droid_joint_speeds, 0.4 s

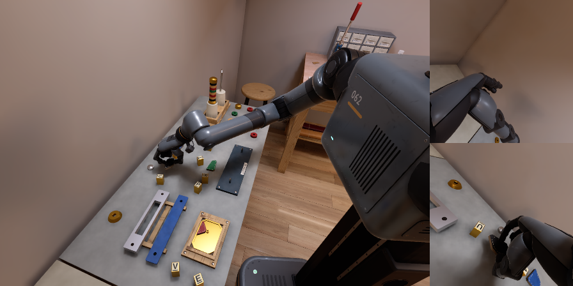R joints 10 41 -31 103 14 -63 46, 574 -261 904, -1 -1 -100, 100 -9 -1, 15, tips 17 24 108, 26 66 109, 6 44 69, -13 41 62. L joints -20 63 29 116 -77 37 -119, 518 308 1289, 45 -88 -16, -86 -47 19, 96, tips 17 13 122, 29 -106 123, 6 -107 125, -18 -107 121. Torso joints 774. Base. Camera 406 326 1519, 0 -76 -65, -100 -4 5

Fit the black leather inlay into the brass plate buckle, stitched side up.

[0.05, 0.43, -0.09, 0.22, 0.95, 0.42, -1.12, 0.88, 0.000, 0.000, 0.000, 0.000, 0.000, 0.000, 0.000, 0.000, 0.000, 0.000, 0.000, 0.000, 0.00, 0.00, -0.01, 0.00, 0.00, 0.00, 0.00, 0.00, 0.000, 0.000, 0.000, 0.000, 0.000, 0.000, 0.000, 0.000, 0.000, 0.000, 0.000, 0.000, 0.000, 0.000, 0.000, 0.000]
